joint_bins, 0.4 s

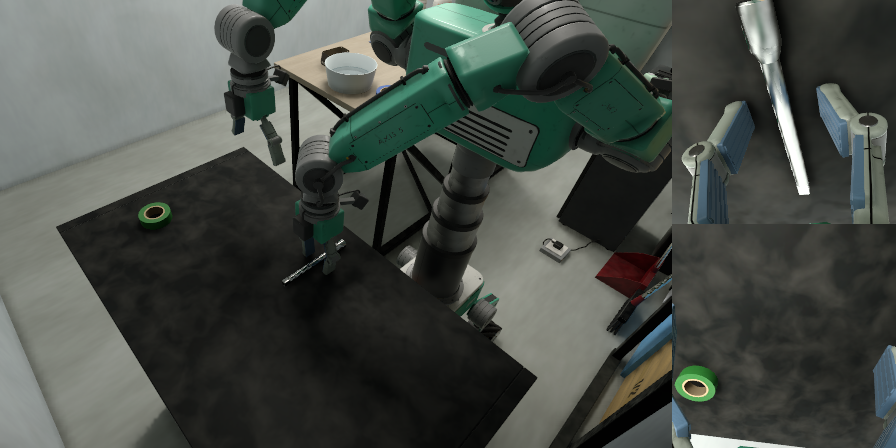R joints 154 -11 1 100 12 -54 -1, 500 -219 1043, 0 0 -100, 0 100 0, 116. L joints 128 -15 32 79 -21 -51 44, 522 -10 913, 0 0 -100, 1 100 0, 46. Torso joints 276. Base. Camera 862 370 1510, -50 -50 -70, -73 68 4

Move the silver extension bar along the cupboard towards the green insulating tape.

128 128 128 128 128 128 128 215 135 131 131 129 130 122 126 101 128 128 128 128
